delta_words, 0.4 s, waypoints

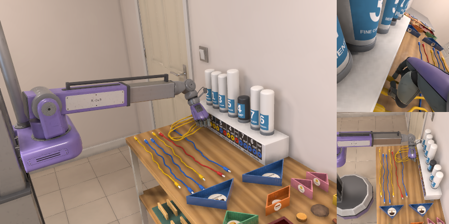R 115 736 1537, 11 97 21, 35 16 -93, 0, tips 16 38 105, 19 57 103, 7 32 74, -8 29 68, -17 31 59. Base. Camera 767, -4 38 92, 99 11 0

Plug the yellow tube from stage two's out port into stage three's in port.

R left 10 up 1 near 5 tipaway 1 ccw 2 tipright 3 open 8t502489500i498511502m500502510r499503510l499502511 B500500500
